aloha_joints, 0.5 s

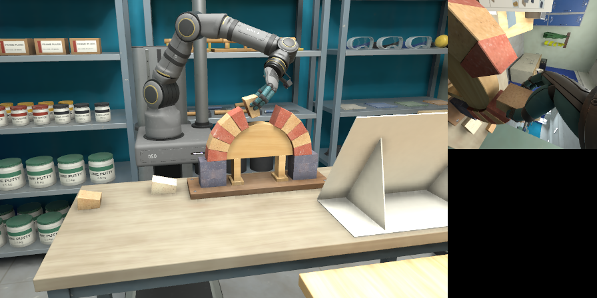R joints -47 25 16 86 -60 94 58, 391 251 251, -2 -72 -69, 100 -3 1, 44, tips 14 10 105, 18 66 105, 4 67 105. Torso joints 583. Base. Camera 1329 -2 423, -94 17 -30, 18 98 -1
[-0.812, 0.442, 0.282, 1.501, -1.039, 1.632, 1.007, 0.55, 0.014, 0.010, 0.105, 0.018, 0.066, 0.105, 0.004, 0.067, 0.105, 0.583, 0.000, 0.000, 0.000]

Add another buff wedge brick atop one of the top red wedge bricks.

[-0.812, 0.445, 0.282, 1.513, -1.037, 1.622, 1.018, 0.36, 0.015, 0.038, 0.098, 0.017, 0.048, 0.102, 0.004, 0.057, 0.103, 0.583, 0.000, 0.000, 0.000]
